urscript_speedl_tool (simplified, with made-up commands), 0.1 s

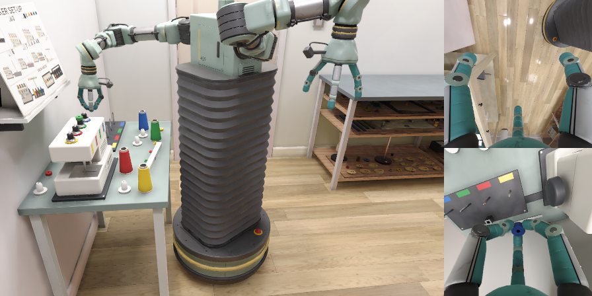R -552 492 1296, -8 100 -3, -63 -7 -77, 18, tips 0 -16 146, 14 8 146, -16 9 146. L 311 258 837, 0 100 0, -67 0 74, 142, tips 0 82 147, 71 -41 147, -71 -41 147. Base. Camera 698, 2 46 89, 100 -3 0

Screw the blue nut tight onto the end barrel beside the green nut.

right: speedl(in_tool([0.141, 0.163, -0.128, 0.06, 0.07, -1.22]), a=5)
right: rq_move(249)
right: set_thumb([0.000, 0.000, 0.000])
right: set_index([0.000, 0.000, 0.000])
right: set_middle([0.000, 0.000, 0.000])
left: speedl(in_tool([0.000, 0.000, 0.000, 0.00, 0.00, 0.00]), a=5)
left: rq_move(0)
left: set_thumb([0.000, 0.000, 0.000])
left: set_index([0.000, 0.000, 0.000])
left: set_middle([0.000, 0.000, 0.000])
set_base([0.000, 0.000, 0.00])
